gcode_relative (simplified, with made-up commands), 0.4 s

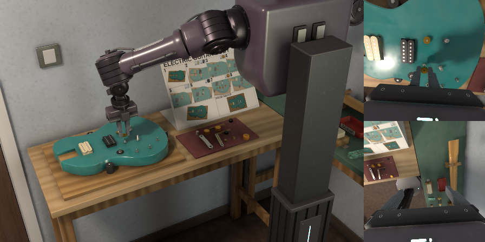R 378 -346 409, 0 0 -100, 0 -100 0, 110. L 439 428 111, 0 0 -100, 9 -100 0, 17. Base. Camera -990 733 1045, 80 -30 -52, -37 -93 -3

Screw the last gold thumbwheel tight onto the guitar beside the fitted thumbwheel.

T2 G91 G1 X0.5 Y-0.2 Z-4.3 A0.0 B0.0 C0.0 S0.0
